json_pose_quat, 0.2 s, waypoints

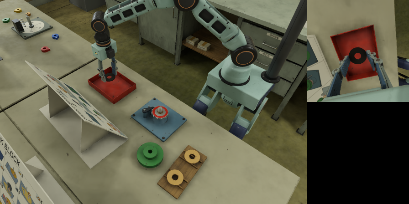R 441 -457 75, 0 -1 -100, -100 -1 0, 58. Base. Camera 933 298 835, -49 -46 -74, -68 73 0
{"arm": {"position": [0.441, -0.457, 0.075], "rotation": [0.003, 0.711, -0.703, 0.004], "gripper": 0.058}, "base": [0.000, 0.000, 0.000]}

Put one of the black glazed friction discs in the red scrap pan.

{"arm": {"position": [0.441, -0.456, 0.069], "rotation": [0.003, 0.710, -0.704, 0.004], "gripper": 0.054}}
